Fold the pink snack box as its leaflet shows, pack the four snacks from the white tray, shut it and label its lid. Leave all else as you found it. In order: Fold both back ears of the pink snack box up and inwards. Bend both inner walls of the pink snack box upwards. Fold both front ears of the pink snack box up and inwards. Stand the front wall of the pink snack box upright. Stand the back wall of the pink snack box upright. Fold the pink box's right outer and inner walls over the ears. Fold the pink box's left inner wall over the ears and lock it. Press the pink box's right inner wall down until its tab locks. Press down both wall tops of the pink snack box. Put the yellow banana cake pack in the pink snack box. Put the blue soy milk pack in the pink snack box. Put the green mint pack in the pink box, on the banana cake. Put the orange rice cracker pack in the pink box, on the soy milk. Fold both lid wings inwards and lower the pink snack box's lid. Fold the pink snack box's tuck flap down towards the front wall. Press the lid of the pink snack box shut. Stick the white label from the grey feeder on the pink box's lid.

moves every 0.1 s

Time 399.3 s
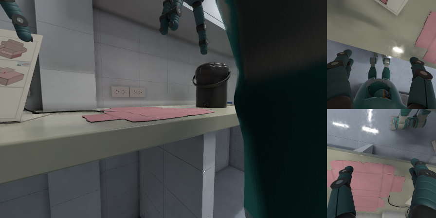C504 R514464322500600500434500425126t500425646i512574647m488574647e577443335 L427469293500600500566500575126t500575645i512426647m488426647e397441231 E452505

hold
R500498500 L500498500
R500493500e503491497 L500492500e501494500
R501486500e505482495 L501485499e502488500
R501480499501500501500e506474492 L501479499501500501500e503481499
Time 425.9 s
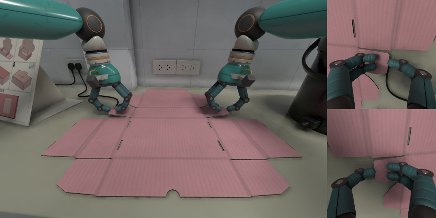C527 R545544341490600500400490500022t500479632i512518631m488518630e592483279 L459545342510600500400510499022t500521632i512482630m488482630e410484281 E500527

R489484500500499504500t500506496 L512483500500500496500t500493496
R486484500500499505500t500507496 L514484500500500495500t500492496e503491502
R484486500500500506500t500507496 L517485500500501494500e503493502
R482488500500500508500t500507497 L519488500500501492500t500492496
R481491500499499509500 L521491500499500490500
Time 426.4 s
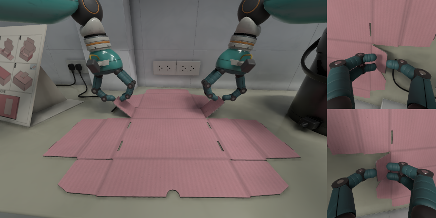C527 R539535342481598501402481500017t500483627i512518631m488518630e592481279 L465536342518598501402518500018t500517627i512482630m488482630e410480282 E500527

R480493500499499510500t500503501 L522493500499500490500t500496500
R480495500500500510500t500500502 L521495501500500490500t500500502
R480497500500500510500t500498504 L521497501500500490500t500503504
R480499500500500510500t500496504 L521499500500500490500t500505505
R480502500500500509500t500495505 L520501500500500490500t500506506
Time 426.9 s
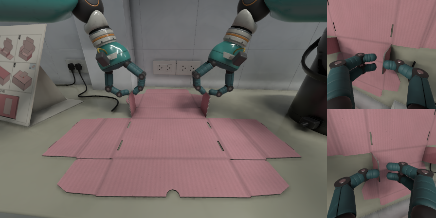C527 R528531341464593500407464499014t500487626i512518631m488518630e591483279 L476532342536593500407536499013t500512625i512482630m488482630e411483281 E500527

R481504500500500509500t500493505 L520504500500500490500t500507506
R482507500500500510500t500493505 L519506501500500490500t500506504
R483507500500500510500 L518506501500500491500t500504502
R484510500500500510500t500497501 L517509500500500491500t500503501
R485513500500500509500 L515513499500500490500
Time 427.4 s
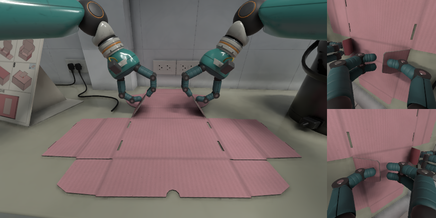C527 R518534341448585500415448499021t500479631i512518631m488518630e589490278 L486535342552586500414552499021t500520631i512482630m488482630e413489281 E500527

R487515500500500508500t500499500 L512515500501500491500t500501500
R488517500500500508500t500500499 L511517500500500492500
R491519499500500507500t500501499 L509518500500500493500t500500499
R494519499500500505500e498511497 L507519500500500495500t500499499
R498509500500501500500t500501499 L502510500500500500500
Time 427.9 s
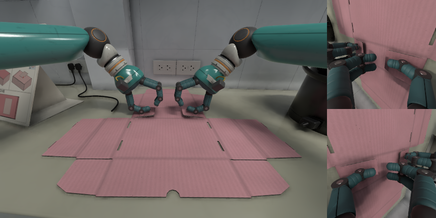C527 R512542341437578500422437499020t500480630i512518631m488518630e587497276 L492543343563578501422563500021t500520630i512482630m488482630e415498279 E500527

R502499500500500494500 L498499499500500506500
R505490500499500491500 L495491499499500510500t500501500e499482507
R507482501500500489500 L493483501500500511500t500501500
R508482500500500488500t500500501 L492482500500500512500
R510488499499500487500 L490489499500500514500
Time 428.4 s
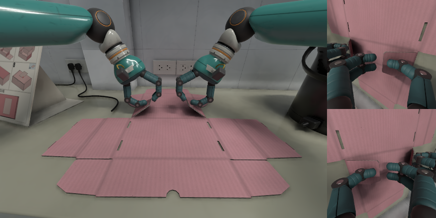C527 R515537341452587500413452499020t500480629i512518631m488518630e587490279 L489538342548588500412548500020t500520629i512482630m488482630e416489282 E500527

R512491500500500486500t500501500 L488491500500500514500t500499500
R512491501500500485500 L488491501499500515500
R512493500499500485500 L488493500499500515500
R512496500499500486500 L488496500500500513500
R513498500500500487500 L486499500500500513500
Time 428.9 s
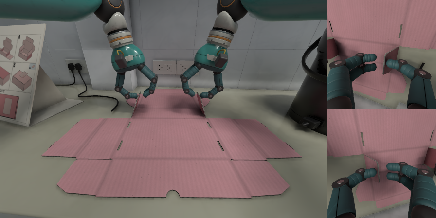C527 R523533341477597499403477500020t500481630i512518631m488518630e583481282 L481534342523597500403523499020t500519629i512482630m488482630e419480285 E500527

R513498500500499488500i500499500m500499500 L487498500500501513500i500501500
R515505503500499487500t500501500 L488504504500501513500t500499500m500501500
R516515510500500486500t500504498i500497499m500497499 L489515509500500513500t500496498i500503499m500503499
R512516510500500490500t500505500i500495500m500495500 L491517509499500510500t500495500i500505500m500505500
R506508505500500496500 L496508505
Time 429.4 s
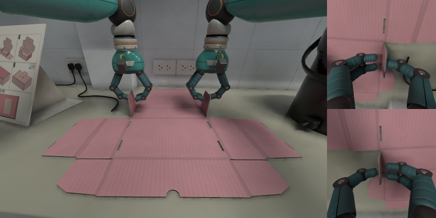C527 R531537344499600500400499499014t500484629i512516630m488516630e578479285 L474538345501600500400501500014t500516628i512485630m488484630e427478286 E500527

R503501501t500503501i500496501m500496501 L498501501t500497501i500504501m500504501
R502500499t500503500i500495500m500495500 Lt500497500i500505500m500504500
R501500497502500500500t500503500i500495500m500495500 L498500498503500500500t500497500i500505500m500505500
R500498494506500500500t500504500i500495500m500495500 L499498494507500500500t500496500i500505500m500505500
R500497491511500500500t500504500i500495500m500495500 L500497490511500500500t500496500i500505500m500505500
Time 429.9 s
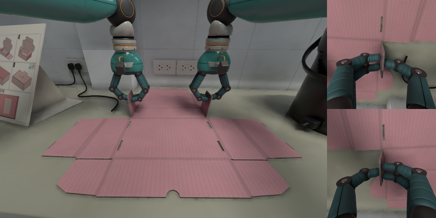C527 R532537343500600504400500499003t500489630i512509631m488509631e581479283 L473538344500600505400500500003t500511629i512491631m488491630e423478286 E500527

R500497489515500500500t500504500i500495500m500495500e531497490 L500497489515500500500t500496500i500505500m500505500e470496493
R500498487517500500500t500503497i500497498m500497498 L500498488517500500500t500498497i500503498m500502498
R500497487518500500500t500510492i500492494m500492494 L500498487518500500500t500491493i500507495m500507495
R500498487518500500500t500516487i500488491m500488491 L500498487518500500500t500485487i500512491m500512491
R500499488518499500500t500516487i500487492m500488491 L500498488518500500500t500484488i500513492m500512492
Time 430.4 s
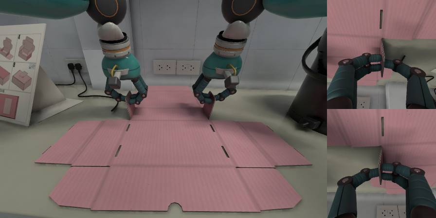C527 R532535338500593536400500500000t500491629i512507629m488506630e597478277 L474536339500593536400500500000t500509629i512494629m488494630e408477281 E500527

R500500488518499500500t500517487i500486492m500486491 L500500488518500500500t500483488i500514492m500513492
R501502488518500499500 L499501488518500501500
R501503488515500499500 L499502488516500501500
R501503488512500499500 L499502488512500500500m500514491
R501505487507500499500 L499504488507500500500
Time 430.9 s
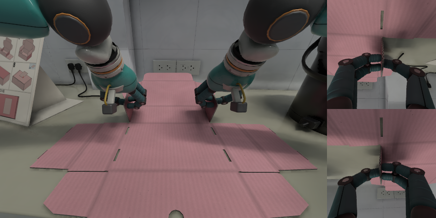C527 R532535332499580560400500499000t500491629i512506629m488506630e604482272 L474536333500579561400500500000t500508629i512493629m488494630e402481278 E500527

R502507487 L499506488
R502510488499500499500 L499509488499499501500
R502513488496500499500 L499512488496499501500
R501517487492500499500 L499515487492500501500
R501521486488500499500 L499519486488500501500
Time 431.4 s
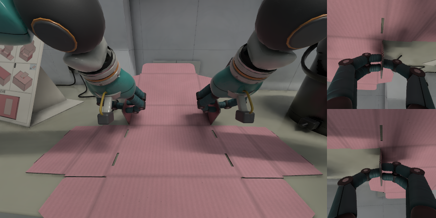C527 R531536327499578562400499499000t500492628i512507630m488507629e605483271 L474537328500578562400501500000t500508628i512494630m488493629e401482277 E500527

R502524487486500499500 L499523487486500501500e502502502
R503524490484500499500 L498524490485500501500
R503517499483500499500t500516491i500485491 L497517499483499501500
R503506511483500498500 L497505510482499501500
R502497520480501498500 L498496519480500501500
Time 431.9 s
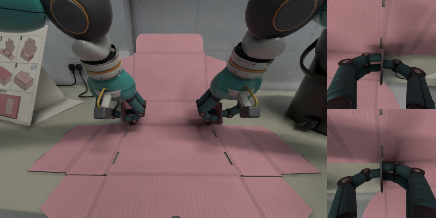C526 R532540322499591542400499499000t500492626i512507630m488507629e603481274 L474541323500590543400500500000t500508627i512493630m488493629e403480279 E500527

R502494524476501499500 L498494523476500500500
R502493524476500500500 L499493523476499500500
R501492521478500500500t500514490i500485491 L500491521478500500500t500486490
R499492516485500500500t500507495i500492496m500492495 L502491516484500500500t500493496i500507496m500508496
R496495511493500500500t500499500i500500499m500499500 L504495511t500501500i500501500m500501500
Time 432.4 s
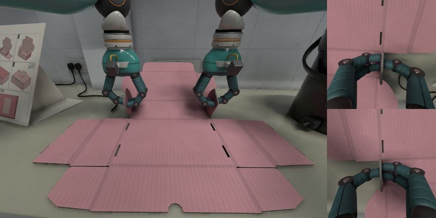C527 R532535331500600501400500499000t500493628i512507631m488507631e589477281 L474536332499600502400499500000t500508628i512493631m488493631e416476284 E500527

R496490506t500498500i500501500m500502500 L505490506t500502500i500499500m500498500
R497478502t500497500i500503500m500503500 L503477502t500503500i500497500m500497500
R500468501t500496499i500504499m500504499e500480501 L500468501t500503499i500496499m500496499
R501467500t500491500i500510499m500510499 L499467500t500509500i500490499m500490500
R501477500t500487501i500513500m500513500 L499478499t500512501i500487500m500487500
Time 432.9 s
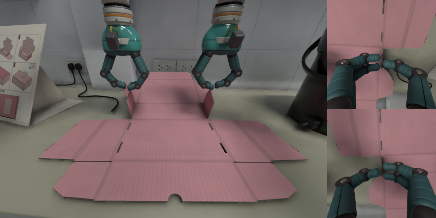C527 R531522333500600500400500499008t500487628i512512630m488512631e587470282 L475523334500600501400500499008t500513628i512488630m488488631e418469285 E500527

R500492500t500490501m500511500 L500492500499500500500
R500500500t500494501i500506500 Lt500506501
hold
hold
hold
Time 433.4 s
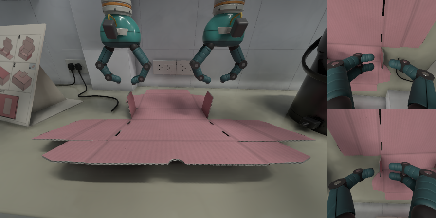C527 R531520333500600500400500499029t500477629i512522630m488523631e587469282 L475521334500600500400500499029t500523629i512478631m488478631e418468285 E500527

R500502500
R500503500 L500502500
hold
L500502500
hold
hold
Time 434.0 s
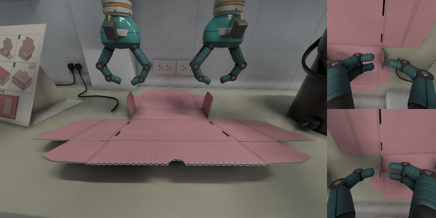C527 R531520333500600500400500499029t500477629i512522630m488523631e587469282 L475521334500600500400500499029t500523630i512478631m488478631e418468285 E500527

R516500492500500501500t500498500i500502500m500501500 L483499490500500499500t500502500i500498500m500498500
R533498483500500502500t500496500i500504500m500503500 L467497481500500498500t500503500i500497500m500497500
R540499478500500502500i500503500 L460499477500500497500t500503500i500497500e453498481
R539503478499500502500t500497500i500503500m500503500 L462503477499500497500t500503500i500497500m500497500
R538510480499500503500t500498500i500502500m500503500 L462510478499500498500t500503500i500497500m500497500
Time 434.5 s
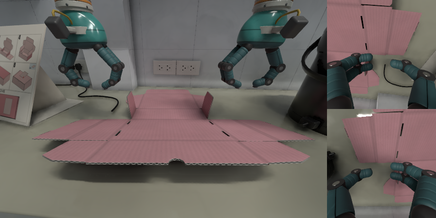C527 R549521324497600500400497499036t500473629i512526631m488526631e604469274 L457521324504600500400504499036t500527629i512474631m488474631e399468277 E500527

R536515481t500497500i500503500m500503500 L464515480499500498500t500503500i500497500
R532522481499500502500t500497500i500503500m500503500 L468522482499500498500t500503500i500497499m500497499
R527528483500500502500t500497500i500503500m500503500 L473529484500500498500t500503500
R522535486500500502500t500497500i500503500m500503500e519509480 L479536487500500498500t500503500i500497500m500497500
R516537489500500502500e513510485 L484537490499500498500
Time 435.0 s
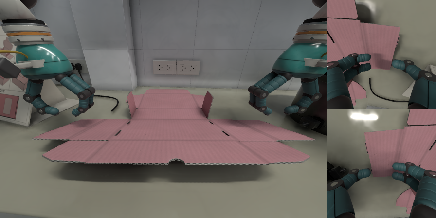C527 R564536315492600500400492499044t500469629i512530631m488530631e619473260 L442537315508600500400508500044t500531629i512470630m488471631e383473265 E500527

R508524493 L491524494m500498500
R502507498 L497507499500500499500
hold
R500501500 L500501500500500500500
R500504499 L501503499
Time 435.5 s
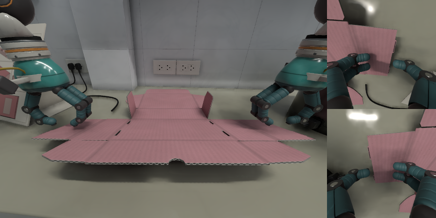C527 R565540314492600500400492499046t500468629i512531631m488531631e621475258 L441540314509600500400509500046t500532629i512469631m488469630e381476263 E500527

R500516496 L501515495
R500527493 L500527492
R500526494 L500526494
R500517498 L500517498
R500508500 L500508500
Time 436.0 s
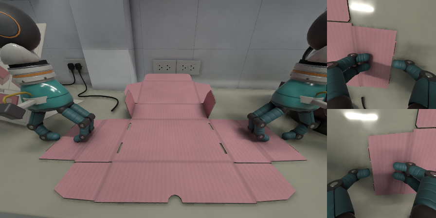C527 R565550312492600500400492499046t500468629i512531631m488531631e621480257 L441550312509600500400509499045t500532629i512469631m488469630e381481262 E500527

L500504500
R500503500499500500500 Lt500501501
Rt500500501
Lt500501502
Rt500506501i500496500m500496500 Lt500495501i500504500m500504500
Rt500507501i500495500m500495500 Lt500494501i500505500m500505500
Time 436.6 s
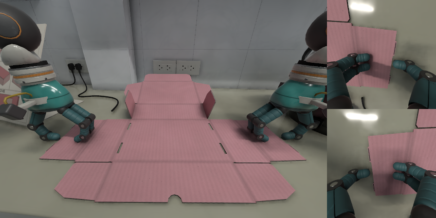C527 R565550312492600500400492499045t500468629i512531631m488531631e620480257 L441550312508600500400508499045t500531628i512469630m488469630e381481262 E500527

Ri500495500
R500503500i500495500m500495500 Li500505500m500505500
Rt500500499i500498500m500498500 Lt500499500i500502500m500502500
Rt500506497i500494497m500494497 Lt500492497i500507497m500507497
Rt500513494i500489495m500489495 Lt500485494i500512495m500512495
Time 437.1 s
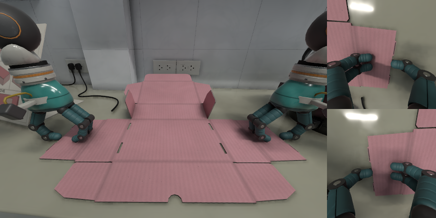C527 R565550312492600500400492499034t500474628i512525630m488525630e620480257 L440550312508600500400508499035t500527628i512475630m488475629e381481262 E500527

Rt500514494 Lt500485494i500512495
Rt500512496i500492498m500492498 Lt500486496i500509498m500509498
Rt500514495i500493499m500493499 Lt500486495i500506499m500506499
Rt500514494i500495499
Rt500517492i500492498m500492498 L507502500t500482493i500507499m500507499
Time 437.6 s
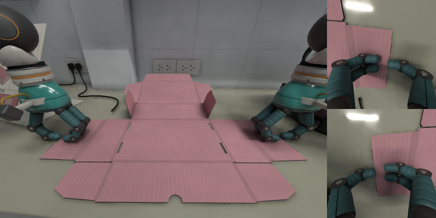C527 R567550312493600500400493500014t500481627i512512626m488512626e621480257 L439551312507600500400507499015t500520627i512488625m488488625e380481262 E500527

Rt500516492i500493499m500493499 Lt500483493i500506499m500506499
Rt500514494i500496500m500496500 Lt500486495i500504501m500504501
R491501500t500499503i500509506m500508506 Lt500500503i500491506m500492506
Rm500510506 Li500490506m500490506
Lt500500503
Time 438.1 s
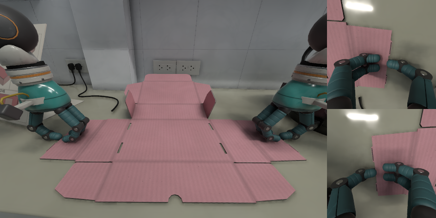C527 R566550312492600500400492500015t500480629i512513629m488513629e621480257 L439551313508600500400508499016t500520629i512487629m488487629e380481262 E500527

Lt500497502
Rt500504501
R496504500t500505501 Lt500495502
R496502500t500504500i500502500m500502500 L505503500t500496501i500497501m500497501
R497499500t500504500 L503501500t500495501m500497501
R497496500500500502500t500505500i500501500 L502498500i500498500m500498500
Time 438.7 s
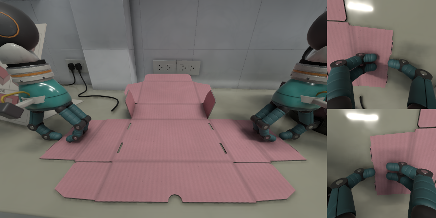C527 R566549312492600500400492499022t500479631i512518630m488517630e621480257 L439550312508600500400508499022t500521631i512482631m488482631e380480262 E500527

R496493500500500502500 L503495500500500498500t500494500
R496489500500500502500t500506498 L504490500500500497500e499492499
R494486500500499503500t500507497 L505486500500500497500t500494497m500501500
R492484500500499503500t500507496 L508484500500500497500t500493496
R489485500500500503500t500508495 L511485499500500497500t500492495i500501500
